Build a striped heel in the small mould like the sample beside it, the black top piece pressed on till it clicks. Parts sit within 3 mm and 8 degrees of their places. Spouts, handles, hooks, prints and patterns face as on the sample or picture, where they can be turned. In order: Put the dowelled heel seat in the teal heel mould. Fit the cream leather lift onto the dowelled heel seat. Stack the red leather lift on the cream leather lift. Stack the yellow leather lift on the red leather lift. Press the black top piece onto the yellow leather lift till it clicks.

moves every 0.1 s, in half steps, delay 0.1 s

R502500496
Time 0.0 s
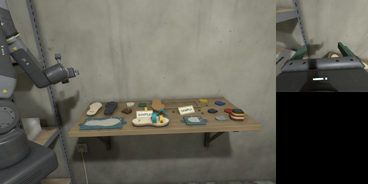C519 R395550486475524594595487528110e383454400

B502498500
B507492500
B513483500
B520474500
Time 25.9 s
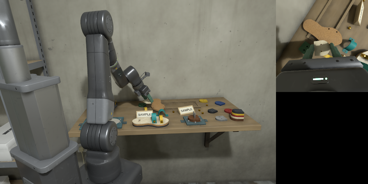C519 R515601501546584528552500414055e463489421

R553494454500554500500
R553494454500556500500
R553494454500556500500
R551496455500554500500
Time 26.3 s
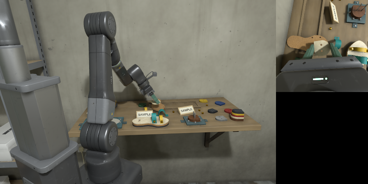C519 R527600491554584507512500401055e466490424

R550496454500554500500
R552496453499554498500
R550496454499554498500
R550496454500554500500
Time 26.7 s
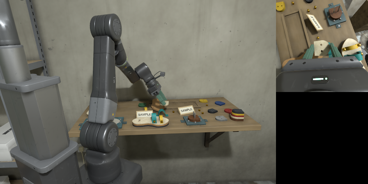C519 R538599482552584484471500404055e471492428

R551496455500554500500
R551498455500554500500
R549498455500554500500
R549498455499554498500
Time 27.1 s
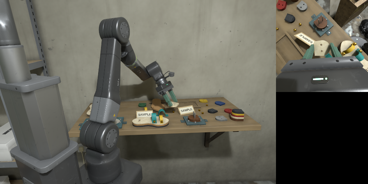C519 R549598472541584465435500424055e478495433

R549498455499554498500
R547500457500554500500
R547498457500554500500
R548500458500552500500
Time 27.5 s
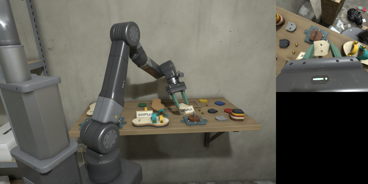C519 R559597463523584451410500457055e489500437

R545500461500548500500
R536502466500542500500
R526502475500532500500
R520502483499520498500
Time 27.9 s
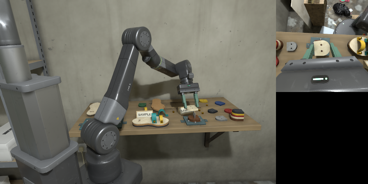C519 R569597455504584446400500492055e500505438

R509504489499510498500
R503506495
hold
hold
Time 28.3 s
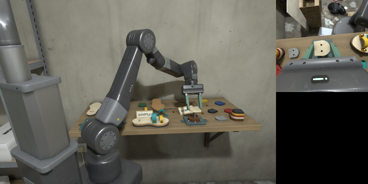C519 R571598453499584445400500502055e504507439

hold
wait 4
R499506498
R497512497
R499516496
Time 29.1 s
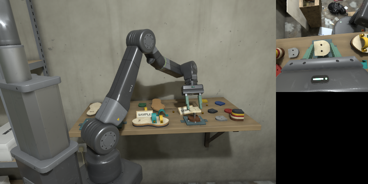C519 R571599453499584445400500502055e504507439

R500516497
R502520499
R500526497
R500534497
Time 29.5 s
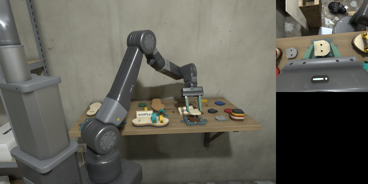C519 R571602453499584445400501502055e504508440

R500538497
R500536497
R500532497
R500522497
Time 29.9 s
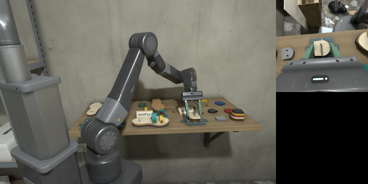C519 R571609453499583445400500502055e506510442

hold
R500510497
R500504497
hold
hold
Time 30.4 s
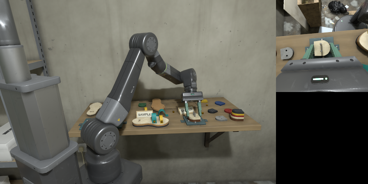C519 R571609453499583445400500502055e507511442

hold
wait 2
R500504497503498500514
hold
hold
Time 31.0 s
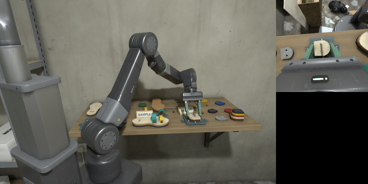C519 R571609453500584445400500501055e506510442

hold
hold
R500500497500500500500
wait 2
R502484499
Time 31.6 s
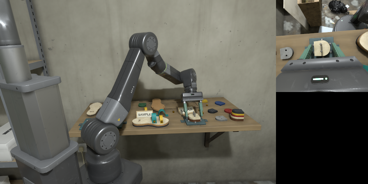C519 R571609453500584445400500501069e506510442

R506464500500498500500
R526452509500490500500
R553452518500482500500
R576468527498476501500
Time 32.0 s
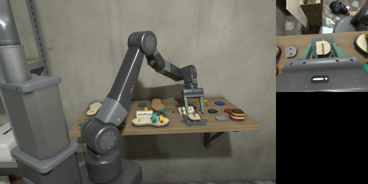C519 R573602454502584445400500498069e505509441

R590488531497474500500
R595504534497476500500
R597510535500476500500
R597516535500474500500
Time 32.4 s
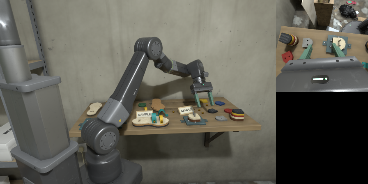C519 R592598461511583445402500480069e513517445

R595520537499474498500
R594524535499474498500
R593526534499474498500
R588528532500476497500
